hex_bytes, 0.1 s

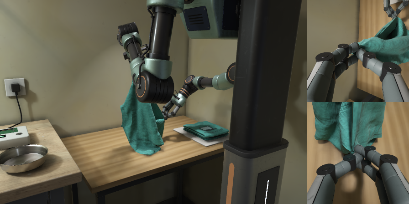R 65 388 1242, -64 73 -24, -52 -17 84, 0, tips 0 0 143, 12 2 147, -12 -5 143. L -78 129 1147, 8 69 72, 39 64 -66, 0, tips 0 6 146, 12 -6 148, -12 -6 147. Base. Camera 520, 0 24 97, 100 -1 0

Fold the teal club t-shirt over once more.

7F7809802800800800FFD8008008008008008008008008008017F980C800800800FFF8008008008008008008008008007CE80C801
